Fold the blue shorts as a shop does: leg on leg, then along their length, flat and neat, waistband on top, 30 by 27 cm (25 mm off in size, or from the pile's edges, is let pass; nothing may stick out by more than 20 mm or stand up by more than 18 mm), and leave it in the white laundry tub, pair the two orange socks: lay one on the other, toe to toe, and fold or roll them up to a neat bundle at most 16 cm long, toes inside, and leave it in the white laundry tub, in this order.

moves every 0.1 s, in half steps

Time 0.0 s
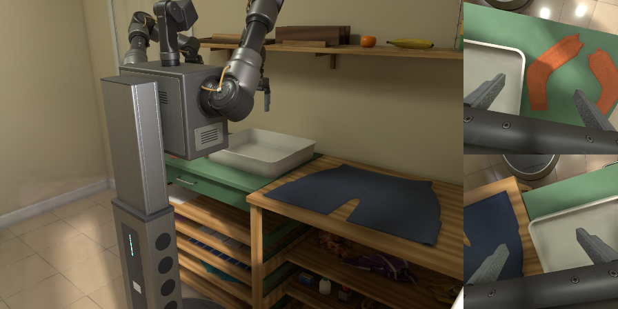C519 R521596659500600500430500571110e529492602 L453611737500600500430500571110e400513719

hold
B500500498
B500500493
B500500485
B500500476
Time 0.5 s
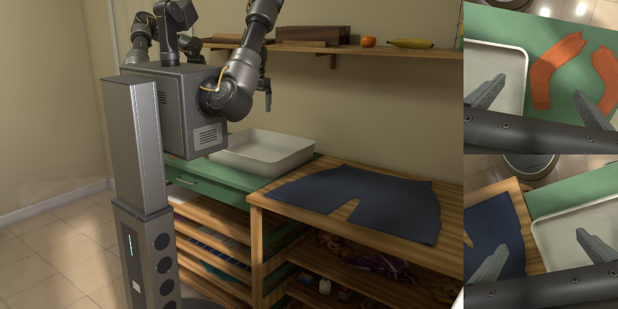C519 R523596657500600500432500573110e529492600 L458611737500600500432500573110e403513720

R504500498 L504498498 B500500469
B500500462
B500500456
L503500499 B500500450
B500500444
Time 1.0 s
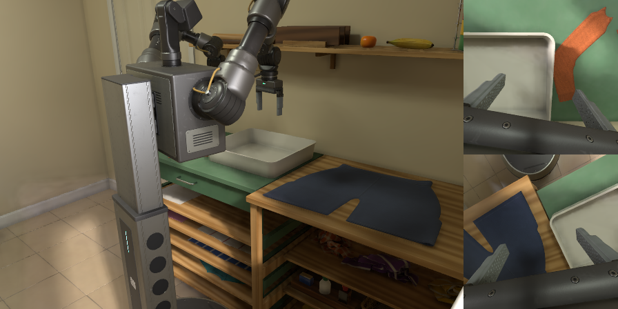C519 R535596642500600500445500583110e532492586 L484611732500600500445500583110e425512724

B500500438
B500500433
R500500496 B500500429
B500500426
B500500423
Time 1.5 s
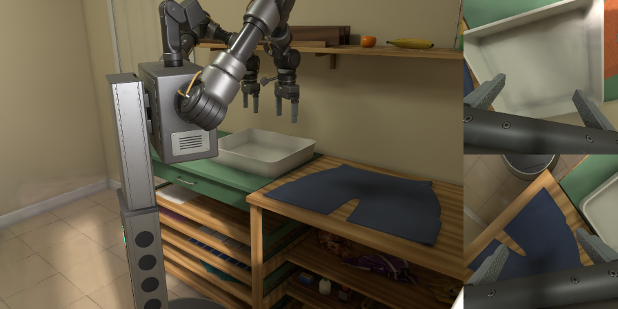C519 R548596614500600500469500595110e530492562 L522611714500600500469500595110e462512723

B500500419
B500500419
B500500418
L499498497 B500500416
B500500417
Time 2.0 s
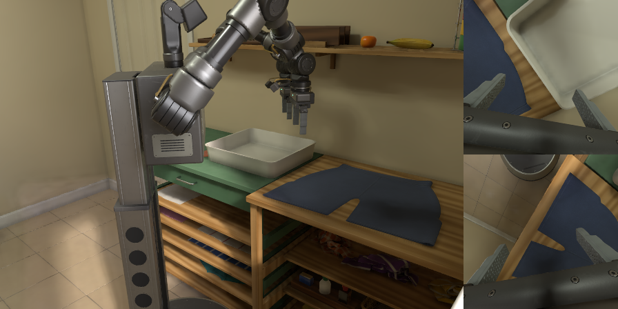C519 R553596583500600500496500600110e520492535 L557611686500600500496500600110e505512709

B500500418
B500500421
L500500500 B500500423
B500500425
B500500430
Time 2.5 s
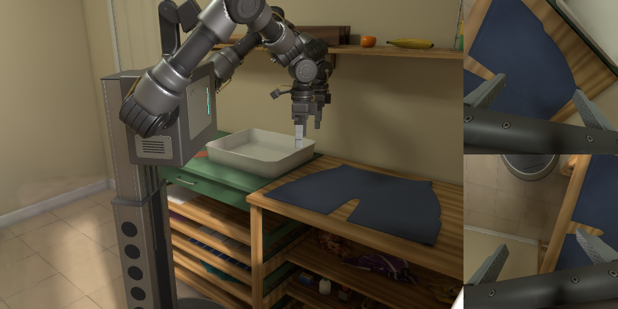C519 R548596545500600500529500596110e503492513 L585611642500600500529500596110e541512683

B500500434
B500500439
L498500503 B500500444
B500500450
B500500457
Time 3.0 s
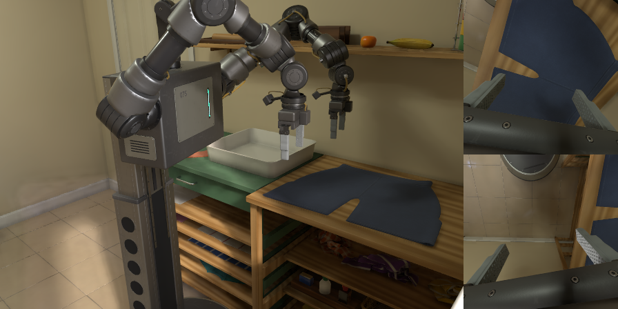C519 R538596523500600500549500587110e487492500 L594611609500600500549500587110e561512658

B500500464
R501500503 B500500470
B500500478
L499500502 B500500486
R501498503 L500500504 B500500493
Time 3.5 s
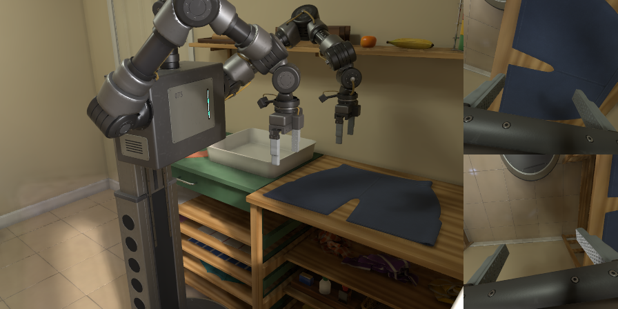C519 R533596514500600500556500583110e479492496 L596611596500600500556500583110e568512645

hold
B501500500
R500500500 B503500501
B504500501
B505500500
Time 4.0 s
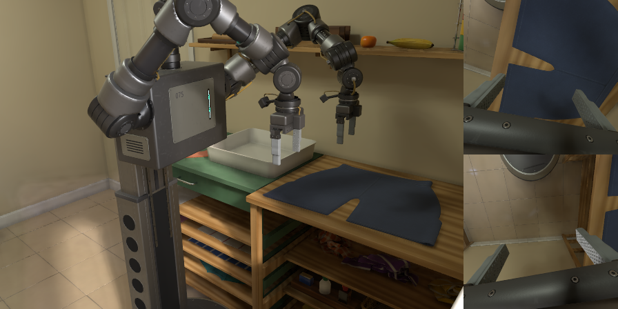C519 R534596514500600500556500583110e479492495 L597611595500600500556500583110e569513644

B506500500
B507500500
B507500500
B508500500
B509500501
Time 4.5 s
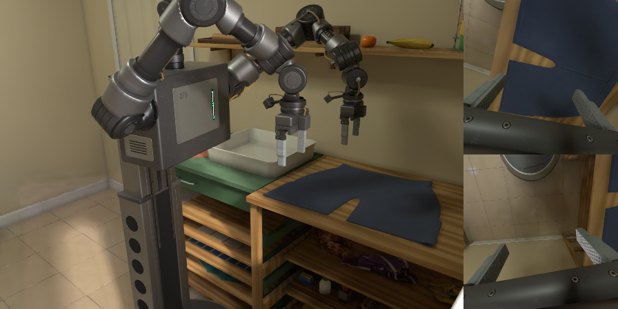C519 R537596512500600500556500583110e482492493 L601611593500600500556500583110e573513642

B510500501
B510500500
B510500500
B511500500
B511500500
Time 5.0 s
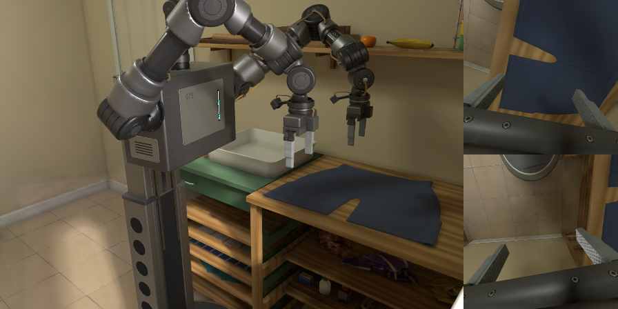C519 R541596509500600500556500583110e487492490 L605611590500600500556500583110e577513639

B510500500
B510500500
B510500500
B510500500
B509500500
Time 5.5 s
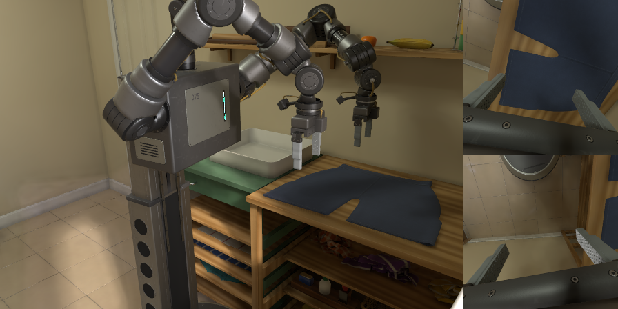C519 R546596506500600500556500583110e491492487 L610611587500600500556500583110e582513636

B508500500
B507500500
B506500500
B505500500
B505500500
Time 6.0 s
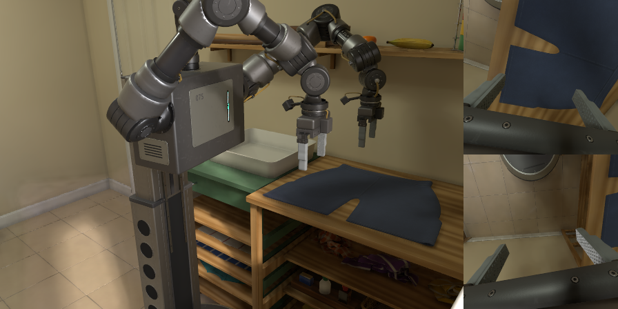C519 R549596504500600500556500583110e494492485 L613611585500600500556500583110e585513634

B504500500
hold
hold
L497498501
hold
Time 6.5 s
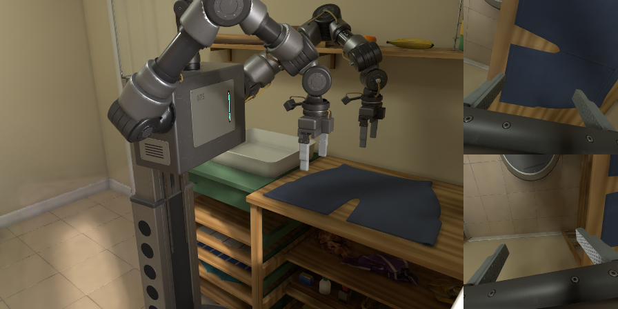C519 R550596503500600500556500583110e495492484 L613611585500600500556500583110e586513633

hold
hold
hold
hold
hold
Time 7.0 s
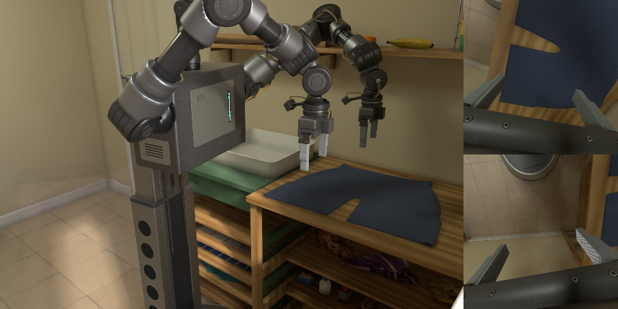C519 R550596503500600500556500583110e495492484 L613611585500600500556500583110e586513633

hold
hold
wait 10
B500500499
B500500496
B500500494
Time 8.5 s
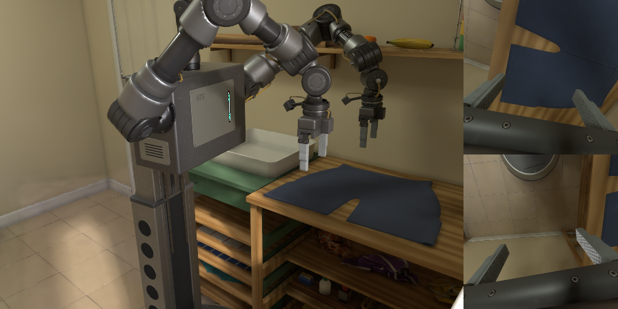C519 R549596503500600500557500582110e495492484 L613611584500600500557500582110e586513633

hold
hold
hold
hold
hold
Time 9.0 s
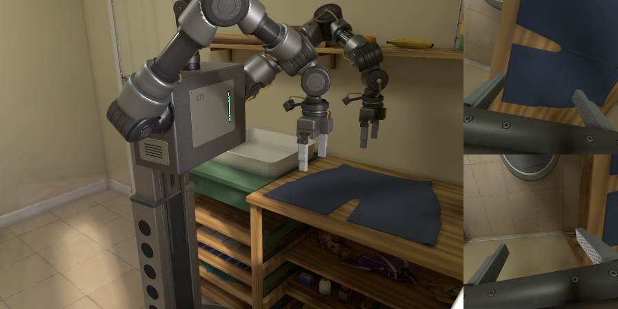C519 R549596502500600500557500582110e494492484 L613611583500600500557500582110e586513632

hold
hold
hold
hold
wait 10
B498500500
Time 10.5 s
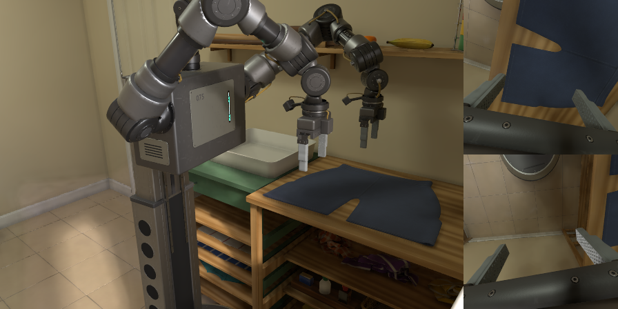C519 R549596502500600500557500582110e494492484 L613611583500600500557500582110e586513632

B490500500
B478500500
B471500500
B475500500
B487500500
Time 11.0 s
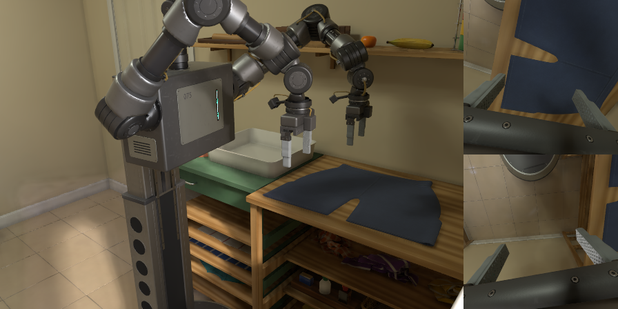C519 R540596509500600500557500582110e486492490 L604610589500600500557500582110e578513638

B498500499
B502500497
B501500495
B500500493
B500500491
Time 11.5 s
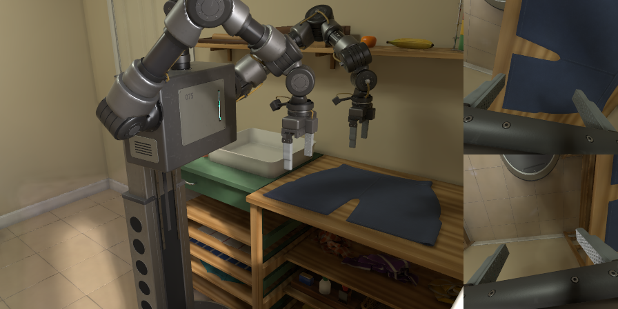C519 R539596507500600500558500581110e484492489 L605611586500600500558500581110e578513636

B500500489
B500500488
B500500487
B500500485
B500500484
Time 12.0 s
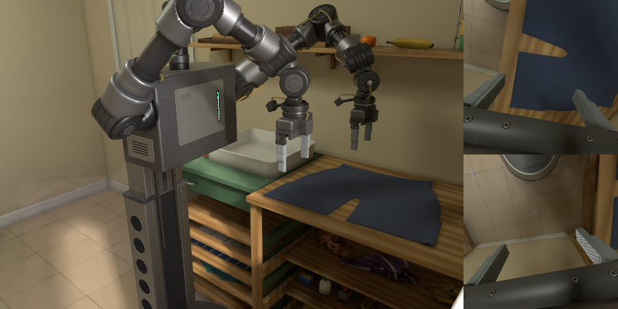C519 R536596502500600500562500578110e480492488 L606611578500600500562500578110e581513630

B500500484
B500500484
B500500483
B500500482
B500500483
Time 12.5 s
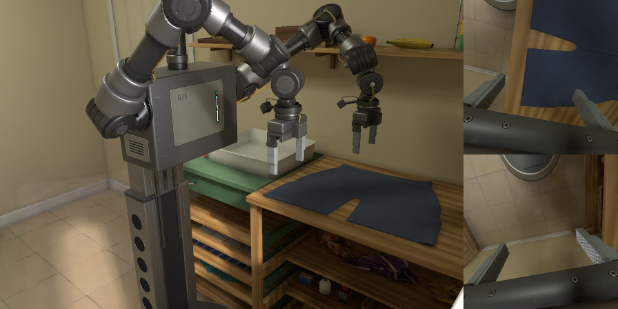C519 R531596497500600500567500574110e475492486 L605611568500600500567500574110e584513622

B500500483
B500500484
B500500484
B500500486
B500500487
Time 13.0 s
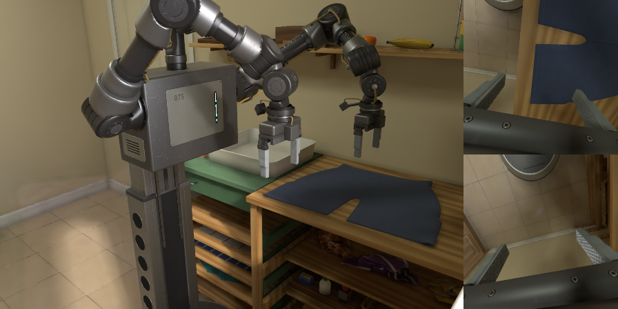C519 R526596492500600500571500570110e469492484 L604611560500600500571500570110e587513613

B500500488
B500500489
B500500491
B500500493
B500500495
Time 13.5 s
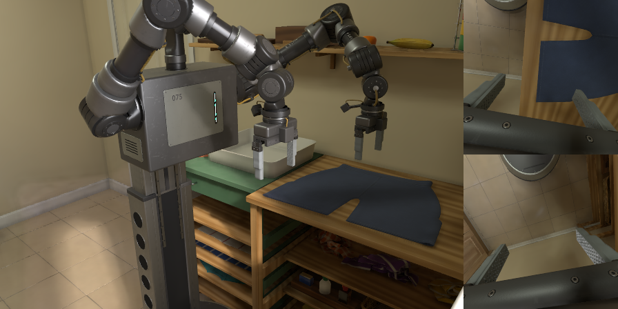C519 R523596489500600500574500567110e466492484 L604611554500600500574500567110e588513608

B500500497
hold
hold
hold
hold
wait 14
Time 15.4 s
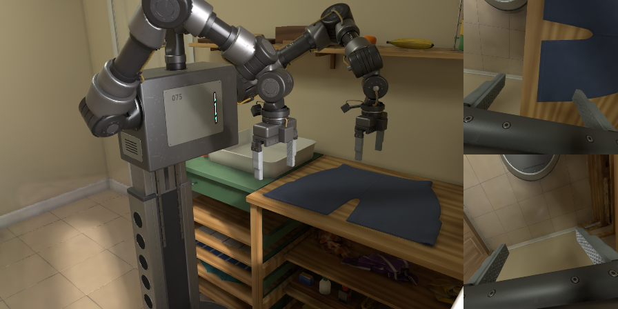C519 R523596489500600500574500567110e465492484 L604611553500600500574500567110e588513607

B499500505
B497500515
B495500527
B493500538
R501498506 L500500507 B491500548
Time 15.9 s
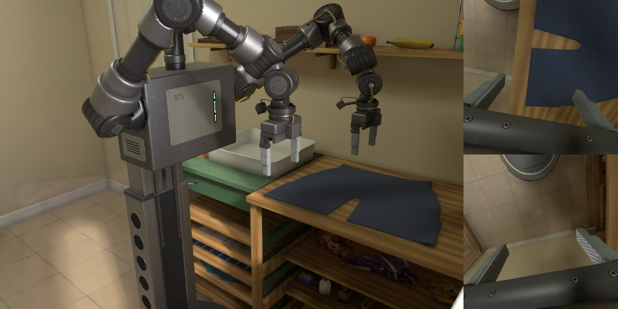C519 R528596498500600500568500574110e470492486 L603611569500600500568500573110e584512619

B490499557
R501500503 B488499564
L499498502 B487499569
L498498503 B486499573
R497498501 B486499577
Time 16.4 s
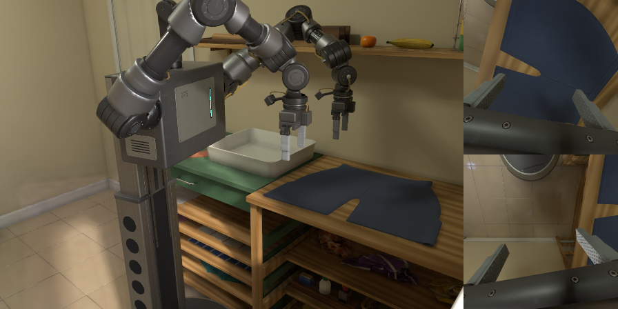C519 R540596526500600500547500588110e487492500 L594611615500600500547500588110e564513656

B485499577
B485499577
B486499575
B487499570
B488499564
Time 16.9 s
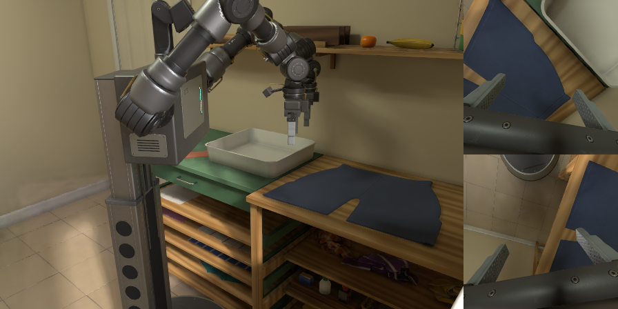C519 R544596560500600500520500598110e500492519 L571611659500600500520500598110e530513691

B489499558
B491499549
L500500496 B493499539
B495500528
L503500495 B497500517
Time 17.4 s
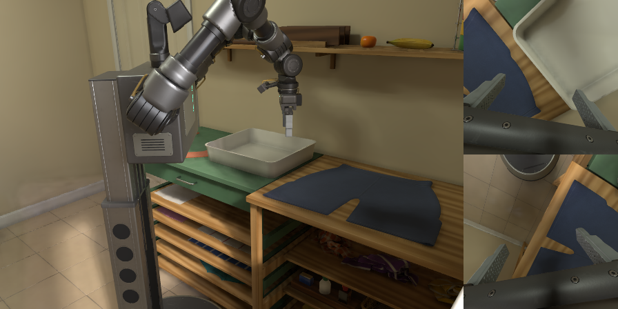C519 R542596578500600500505500600110e506492532 L554611680500600500505500600110e506513706

R501500494 L503498495
B499500495
L502500497 B500500482
B500500470
R500500496 L502500497 B500500460
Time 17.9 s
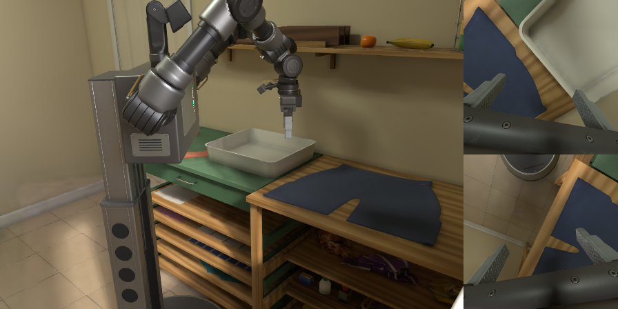C519 R541596571500600500511500599110e503492529 L559611672500600500511500599110e510513703

B500500451
L500498496 B500500442
B500500434
L499498497 B500500429
R497500498 B500500425
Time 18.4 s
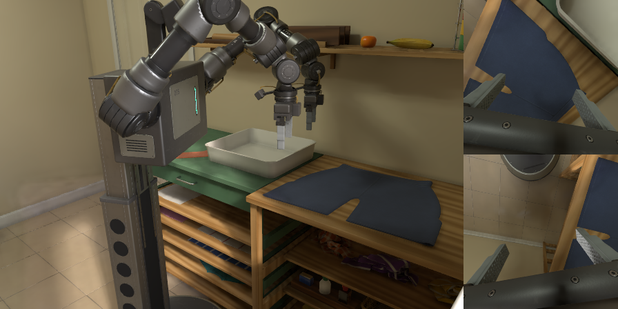C519 R535596544500600500534500594110e489492513 L577611638500600500534500594110e535512681

B500500423
R498500499 B500500421
L499500497 B500500423
B500500426
B500500431
